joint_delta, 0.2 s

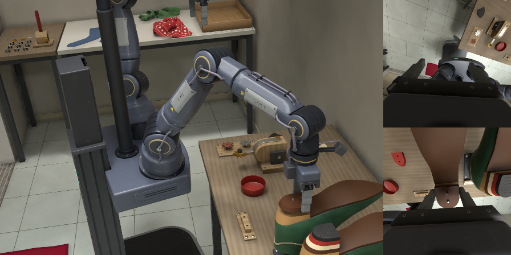R joints 27 24 -48 65 11 79 -56, 289 -655 219, 0 0 -100, -23 -97 0, 60. L joints -32 6 2 69 -18 115 28, 340 163 465, 0 0 -100, 0 -100 0, 110. Torso joints 482. Base. Camera -251 -1455 990, 27 82 -50, 94 -35 -7

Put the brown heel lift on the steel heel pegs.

R501501501508501492499490 B500500500
